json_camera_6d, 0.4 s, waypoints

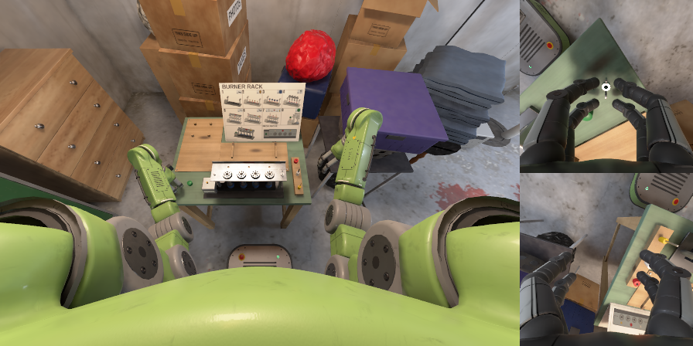R 325 -40 761, 0 47 88, -94 31 -16, 98, tips 18 -57 147, 18 56 147, -18 56 147, -18 -57 147. L -415 60 843, 0 47 88, -78 -55 29, 19, tips 18 18 147, 18 -18 147, -18 -19 147, -18 18 147. Base. Head 0 62. Camera 797, 0 -47 -88
{"right": {"position": [0.325, -0.040, 0.761], "rotation": [0.349, 0.828, -0.438, -0.937, 0.309, -0.162], "gripper": 0.098, "thumb": [0.018, -0.057, 0.147], "index": [0.018, 0.056, 0.147], "middle": [-0.018, 0.056, 0.147], "ring": [-0.018, -0.057, 0.147]}, "left": {"position": [-0.415, 0.060, 0.843], "rotation": [-0.622, 0.693, -0.365, -0.783, -0.548, 0.294], "gripper": 0.019, "thumb": [0.018, 0.018, 0.147], "index": [0.018, -0.018, 0.147], "middle": [-0.018, -0.019, 0.147], "ring": [-0.018, 0.018, 0.147]}, "base": [0.000, 0.000, 0.000], "head": [-0.002, 1.083]}

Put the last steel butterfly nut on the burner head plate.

{"right": {"position": [0.325, -0.041, 0.761], "rotation": [0.349, 0.828, -0.438, -0.937, 0.309, -0.162], "gripper": 0.098, "thumb": [0.018, -0.057, 0.147], "index": [0.018, 0.057, 0.147], "middle": [-0.018, 0.057, 0.147], "ring": [-0.018, -0.058, 0.147]}, "left": {"position": [-0.415, 0.065, 0.851], "rotation": [-0.622, 0.693, -0.365, -0.783, -0.549, 0.292], "gripper": 0.019, "thumb": [0.018, 0.018, 0.147], "index": [0.018, -0.018, 0.147], "middle": [-0.018, -0.019, 0.147], "ring": [-0.018, 0.018, 0.147]}, "base": [0.000, 0.000, 0.000], "head": [-0.002, 1.083]}
